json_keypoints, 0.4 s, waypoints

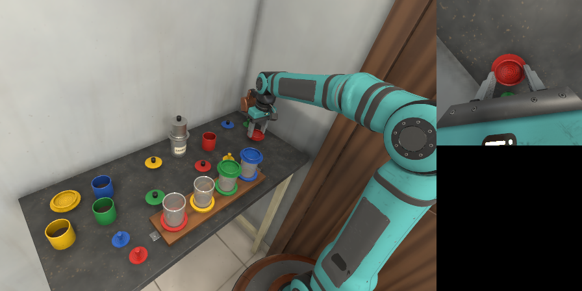R 621 -128 27, 1 0 -100, 0 100 0, 59. Camera 32 492 613, 62 -46 -63, -51 -85 12
{"arm": {"points": [620.1, -128.1, 147.3, 620.7, -167.5, 27.3, 620.8, -88.7, 27.3]}}

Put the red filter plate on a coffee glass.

{"arm": {"points": [596.4, -78.9, 204.9, 594.1, -113.4, 84.9, 599.2, -44.5, 84.9]}}
